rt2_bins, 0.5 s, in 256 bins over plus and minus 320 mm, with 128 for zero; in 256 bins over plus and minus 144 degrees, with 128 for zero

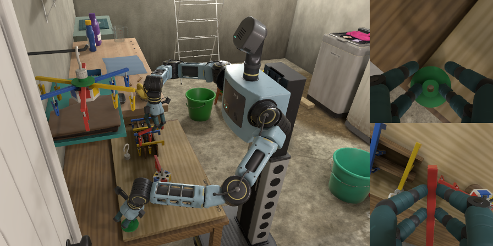R 431 -146 1015, 3 1 -100, -47 88 -1, 5, tips 19 -10 130, 19 12 131, -19 10 130, -19 -12 130. L 616 210 858, 26 -32 -91, -77 -63 0, 33, tips 19 25 131, 19 -24 131, -19 -20 133, -19 18 133. Base. Camera 612 944 1750, -24 -80 -54, -96 28 1

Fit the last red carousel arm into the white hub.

0 131 185 128 129 127 160 255 128 128 128 128 128 128 128 128 128 128 128 128 128 128 128 128 128 128 180 128 128 128 128 128 128 128 128 128 128 128 128 128 128 128
